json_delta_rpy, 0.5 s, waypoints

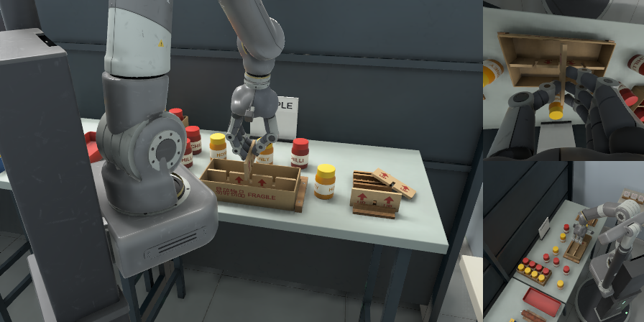R 392 155 132, 0 13 -99, -69 72 9, 2, tips 0 -15 175, 30 10 178, 0 11 178, -30 11 178. Camera -133 -603 591, 48 74 -48, 83 -55 -1

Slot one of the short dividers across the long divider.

{"arm": {"position": {"x": -1.0, "y": 0.7, "z": -6.8}, "rotation": {"roll": 0.0, "pitch": 0.4, "yaw": 0.0}, "grip": 0.00, "thumb": {"thumb_x": 0.0, "thumb_y": 10.3, "thumb_z": -4.1}, "index": {"index_x": 0.0, "index_y": -4.5, "index_z": -1.6}, "middle": {"middle_x": 0.0, "middle_y": -5.1, "middle_z": -1.8}, "ring": {"ring_x": 0.0, "ring_y": -5.0, "ring_z": -2.0}}}
